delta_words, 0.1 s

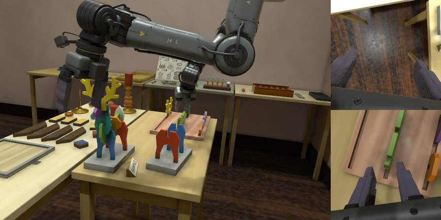R 98 324 1297, -10 84 53, 98 -1 19, 36. L -201 168 651, -22 98 5, 54 8 84, 94. Base. Camera 452, 2 25 97, 100 -6 0

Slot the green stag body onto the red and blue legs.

R right 7 down 11 away 53 cw 12 L right 0 B500500500
